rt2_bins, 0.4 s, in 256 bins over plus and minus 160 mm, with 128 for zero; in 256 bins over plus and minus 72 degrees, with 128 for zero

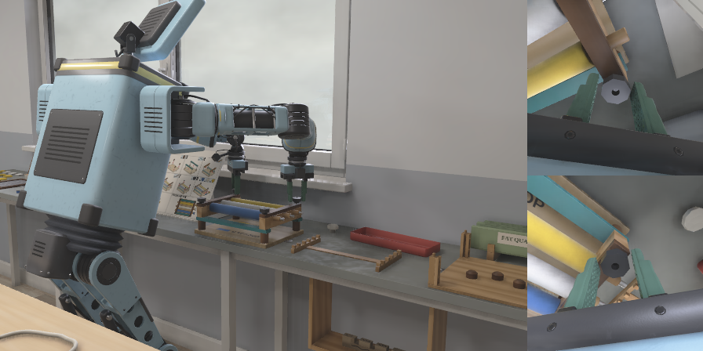R 582 -288 893, -1 -1 -100, 78 -63 0, 39. L 581 -8 891, 0 1 -100, 63 78 1, 39. Base. Camera -989 -1291 1274, 80 58 -16, 59 -81 1

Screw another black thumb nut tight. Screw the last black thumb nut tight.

0 128 128 128 127 128 164 165 128 128 128 128 128 153 165 128 128 128
